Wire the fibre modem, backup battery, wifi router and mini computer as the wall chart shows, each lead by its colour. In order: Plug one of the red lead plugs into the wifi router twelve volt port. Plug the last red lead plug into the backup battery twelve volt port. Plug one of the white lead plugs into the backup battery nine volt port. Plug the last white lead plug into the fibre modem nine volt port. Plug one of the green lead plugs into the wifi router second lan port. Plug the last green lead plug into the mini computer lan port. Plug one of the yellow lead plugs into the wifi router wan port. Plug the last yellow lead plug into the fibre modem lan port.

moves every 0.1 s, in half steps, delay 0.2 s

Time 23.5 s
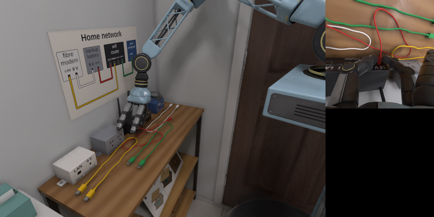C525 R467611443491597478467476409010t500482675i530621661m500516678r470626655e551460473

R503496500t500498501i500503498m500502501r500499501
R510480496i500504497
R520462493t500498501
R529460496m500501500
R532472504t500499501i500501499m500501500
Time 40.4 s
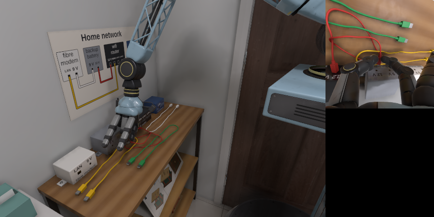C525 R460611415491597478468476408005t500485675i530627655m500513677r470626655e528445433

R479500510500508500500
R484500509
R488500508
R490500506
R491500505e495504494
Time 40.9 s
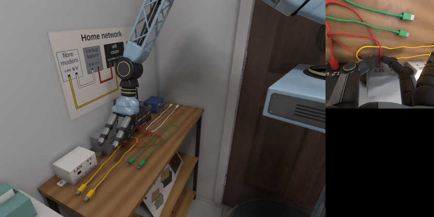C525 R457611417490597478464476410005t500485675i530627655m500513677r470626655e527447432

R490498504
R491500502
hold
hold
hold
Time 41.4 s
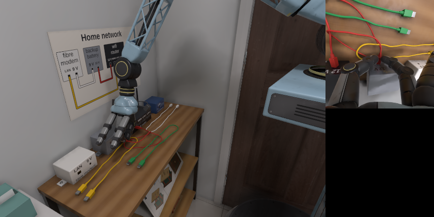C525 R455611418490597478464476410004t500485675i530626655m500513677r470626655e526447432

R490500504500498500500
R485500507500496500500
R482500507
R482500507
hold
hold
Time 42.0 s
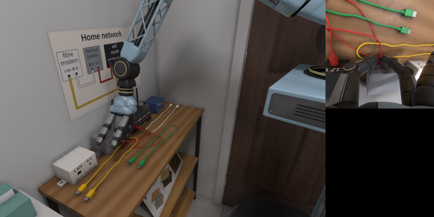C525 R455611418491597478465476409004t500485675i530626655m500513677r470626655e526448432

hold
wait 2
R494500502
R499500498
R502500499
R503500497
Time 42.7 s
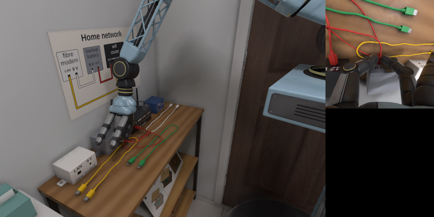C525 R454611418491597478465476409004t500485675i530626655m500513677r470626655e526449432

hold
hold
Rt500513494m500480491
Rt500501500m500499500
Rt500499500m500501500
hold
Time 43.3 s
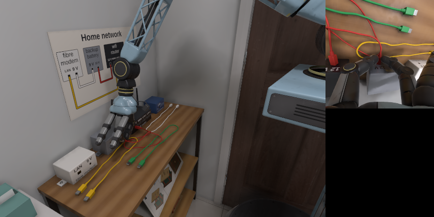C525 R454611418490597478465476409005t500485675i530626655m500513677r470626655e526448432

Rt500500499m500500499
Rt500499499m500500499
Rt500497499m500503499
Rm500503500
hold
Rt500499501m500502501
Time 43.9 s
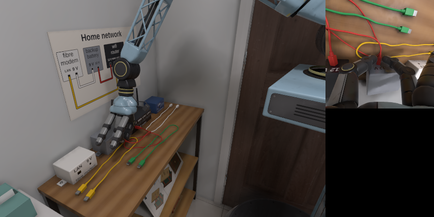C525 R454611418490597478465476409012t500481675i530626655m500516677r470626655e526448432

R508488501t500499501i500499501m500502501r500499501
R521470500t500499501
R541462520t500499501
R563468554503500500500i500499501m500501500r500499501
R576482588503500497500
R578488602503500497500
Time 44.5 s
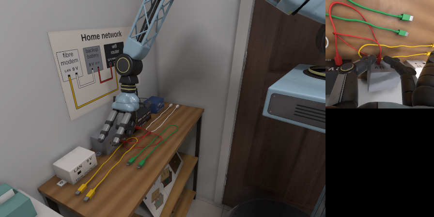C525 R458606419490597478465476409017t500479675i530626656m500519678r470626656e530443433

R570494606503500497500e546484547
R566498610505500496500
R563500609506500495500
R558500613507502496500
R557500615506502498500
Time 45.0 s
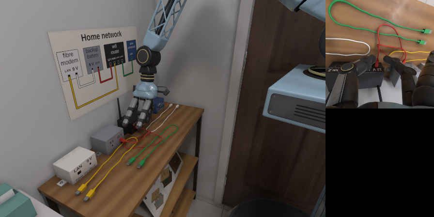C525 R477604442491598481465479409018t500478676i530625657m500520678r470625657e542438444

R556500613506500498500
R557500612507500496500
R557500612e529502533
R557504612506502498500e530508538
R556508613506502498500
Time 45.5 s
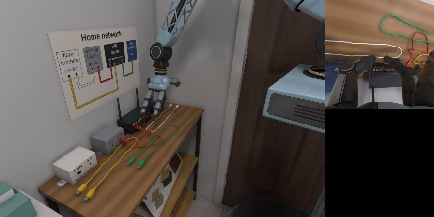C525 R492604471494599486464485408018t500478676i530625657m500520678r470625657e552437456

R552512606
R544510594503500497500
R537510576
R527508556
R519506534
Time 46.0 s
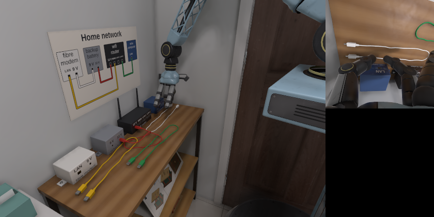C525 R505606497495599489463488408018t500478676i530625657m500520678r470625657e561441467

hold
R503498503503500500500
R499498498
hold
R500502500
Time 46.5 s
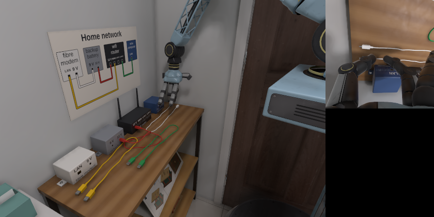C525 R510607505496599490463489408018t500478676i530625657m500520678r470625657e564443470

R500514500
R499526498
R499536498
R499536498
R502530499
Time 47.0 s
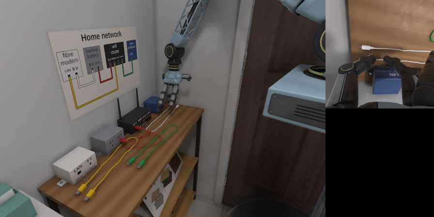C525 R509609505496599491463490408018t500478676i530625657m500520678r470625657e563445471

R502522499
R512512492
R522504486
R536498477e509482492
R543498473
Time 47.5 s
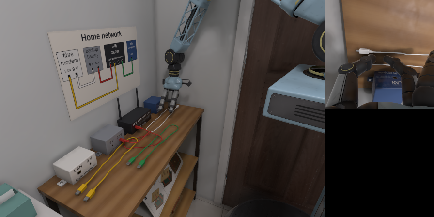C525 R510616504496599490463490407018t500478676i530625657m500520678r470625657e561449473

R548500469
R549500471
R548500469
R545500472
R536500477
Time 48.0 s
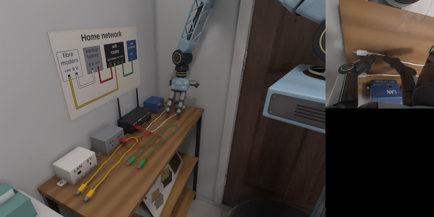C525 R520616498496599491463490407018t500478676i530625657m500520678r470625657e565444472

R525498483499502498500
R512484492499506498500
R506470500502516499500
R507468508503540497500
R509476511505566496500
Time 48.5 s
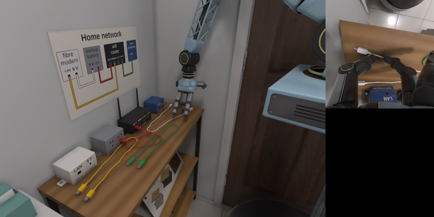C525 R528615493496599491462490408018t500478676i530625657m500520678r470625657e568440471

R510484512505582496500
R513488512503586495500e459484453
R513492512505586493500e451490452
R512492514503584492500e450494451
R513490512503584492500e451498452
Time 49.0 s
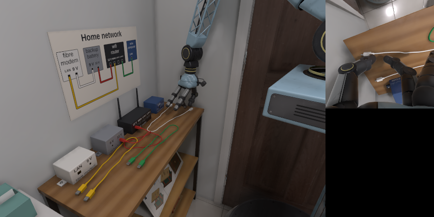C525 R531609495495600496419494441018t500478676i530625657m500520678r470625657e564434462

R513492512501580492500e451502455
R508494509500566494500
R507496508500550494500
R504496505500528497500
hold
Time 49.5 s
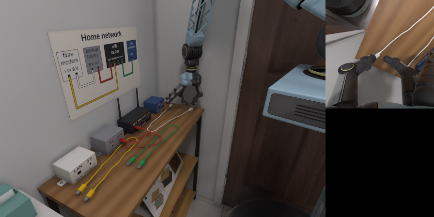C525 R533607498500600500400500507018t500478676i530625657m500520678r470625657e553434452

hold
hold
R503510503500516500500
R505522506500534500500
R508534509499548498500
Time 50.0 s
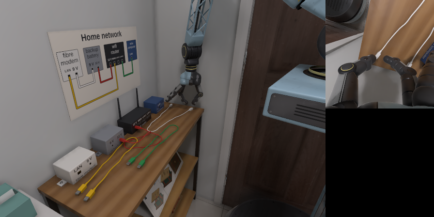C525 R534607499501600500402501520018t500478676i530625657m500520678r470625657e551434450

R505538509499548498500
R502534506500532500500
R503528503501514502500
R500518500
R500512500500500500500
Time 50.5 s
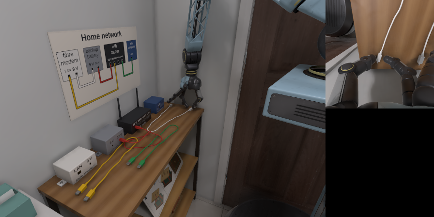C525 R535614501502600499414502551018t500478676i530625657m500520678r470625657e546441453

R500506500
Rt500499500
hold
R500504500
hold
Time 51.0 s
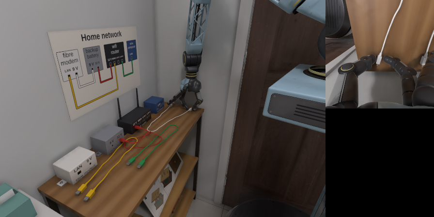C525 R535617501501600499415502552018t500479676i530625657m500520678r470625657e546443454

Rt500503500m500498500
R502502499t500504500m500496500
hold
R500502500t500504500m500496500
Rt500504500m500496500
Rt500504500m500496500
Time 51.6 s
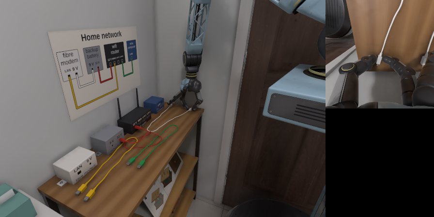C525 R535617501501600499415502552013t500480676i530625657m500516678r470625657e546443454

Rt500501500m500499500
Rt500503499i500498501m500496498r500498501
Rt500506497i500495505m500491496r500495505
Rt500507497i500492506m500489496r500492506
R498500501t500507497i500492506m500491496r500492506
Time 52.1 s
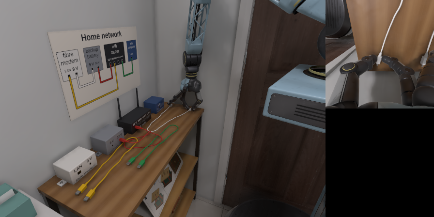C525 R535617501502600499415502552009t500482676i530623658m500514678r470623658e546442454

R500498500t500507498i500492506m500490497r500492506
R500492500i500492506r500492506
R500486500i500492505r500492505
R500478500t500507497i500492505r500492505
R500472500i500492505r500492505
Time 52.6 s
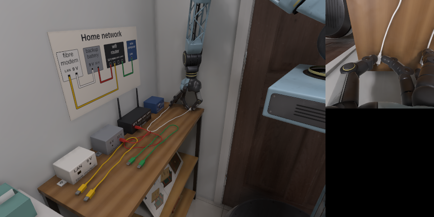C525 R535616501501600499414502552007t500483676i530612667m500513678r470612667e546442454

R500468500i500492505r500492505e500480476
R500468500i500492505m500490496r500492505
R500478500i500493503r500493503
hold
R500498500
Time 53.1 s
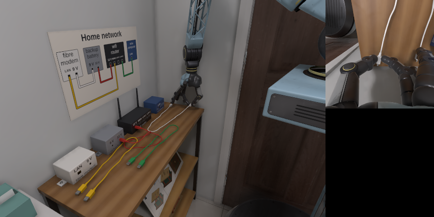C525 R535609501501600499414501552007t500483675i530600674m500513678r470600674e547438450

Ri500498501r500498501
hold
R499498498500498500500t500509497i500501500m500486494r500501500
R495496491501484502500t500518492i500504498m500474486r500504498
R490494482504466505500t500526487i500503498m500462477r500503498
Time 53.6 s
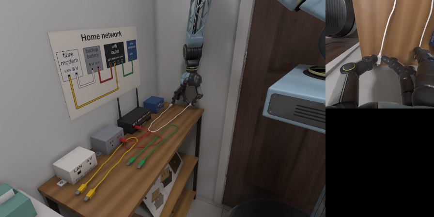C525 R535608501501600499414502552007t500483675i530595676m500513678r470595676e547437449

R486492472504444507500i500501500r500501500
R480490465502428511500t500526487i500498501r500498501
R473486463500418513500i500497502
R469486461500418513500r500497501
R464488455499418514500i500498501
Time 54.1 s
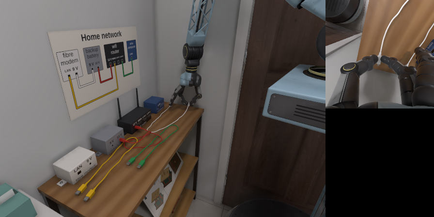C525 R531607495496600501401496512005t500484675i530597675m500512677r470597675e554433451

R460490447496418514500
R449492435495418512500
R439494420494422511500e514506519
R429498408492428509500e495510510
R429498406491434508500e483514504
